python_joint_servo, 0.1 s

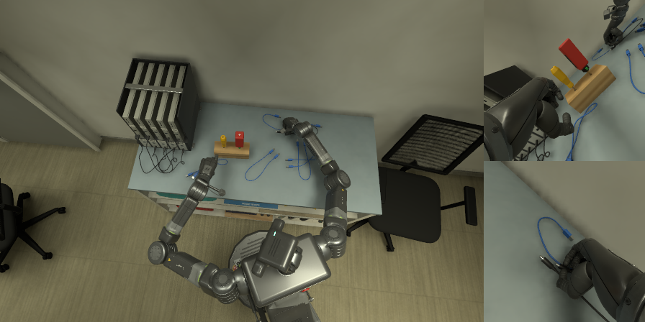R joints 66 38 -44 62 49 -60 26, 694 -351 -4, 3 14 -99, 98 -18 1, 1, tips 18 34 105, 19 56 107, 7 44 74, -10 40 66, -21 39 60. L joints 66 45 -53 111 49 -53 21, 581 107 131, 38 -19 -91, -71 57 -42, 18, tips 17 -24 107, 17 -70 108, 7 -44 74, -10 -40 66, -22 -40 59. Torso joints 195. Base. Camera 120 141 1354, 33 -13 -93, -35 -94 1
right.servo_j([1.144, 0.671, -0.761, 1.089, 0.851, -1.053, 0.448])
right.gripper.move(0.001)
right.move_thumb(0.018, 0.034, 0.105)
right.move_index(0.019, 0.056, 0.107)
right.move_middle(0.007, 0.044, 0.074)
right.move_ring(-0.010, 0.040, 0.066)
right.move_little(-0.021, 0.039, 0.060)
left.servo_j([1.158, 0.782, -0.918, 1.942, 0.848, -0.918, 0.365])
left.gripper.move(0.018)
left.move_thumb(0.017, -0.024, 0.107)
left.move_index(0.017, -0.070, 0.108)
left.move_middle(0.007, -0.044, 0.074)
left.move_ring(-0.010, -0.040, 0.066)
left.move_little(-0.022, -0.040, 0.059)
torso.move(0.195)
base.move(0.000, 0.000, 0.000)

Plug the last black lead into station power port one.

right.servo_j([1.144, 0.672, -0.762, 1.094, 0.850, -1.060, 0.451])
right.gripper.move(0.000)
right.move_thumb(0.019, 0.046, 0.100)
right.move_index(0.021, 0.044, 0.101)
right.move_middle(0.007, 0.044, 0.072)
right.move_ring(-0.010, 0.040, 0.063)
right.move_little(-0.020, 0.039, 0.057)
left.servo_j([1.159, 0.781, -0.918, 1.941, 0.849, -0.919, 0.364])
left.move_thumb(0.016, -0.024, 0.107)
left.move_ring(-0.010, -0.040, 0.067)
left.move_little(-0.021, -0.040, 0.059)
